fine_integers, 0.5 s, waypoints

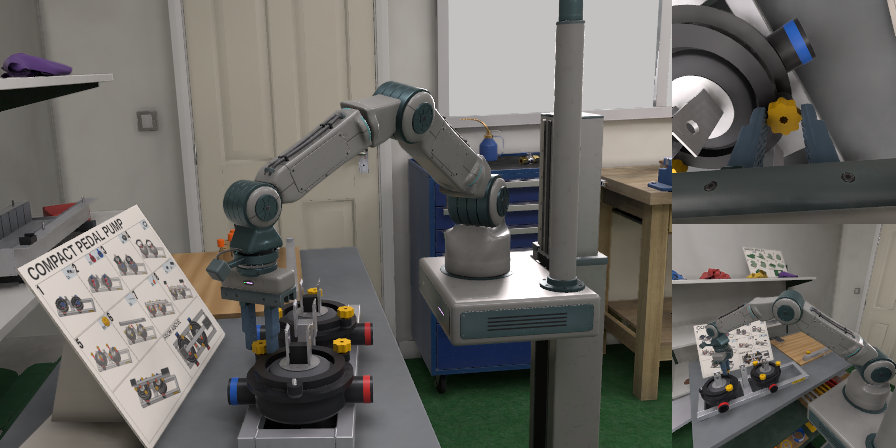R 527 444 974, 0 0 -100, 85 -53 0, 29. Base. Camera 466 1494 1399, -6 -97 -22, -100 7 -4
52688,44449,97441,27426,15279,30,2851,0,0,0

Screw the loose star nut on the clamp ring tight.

52877,44694,97315,31296,-2996,104,0,12,0,-4
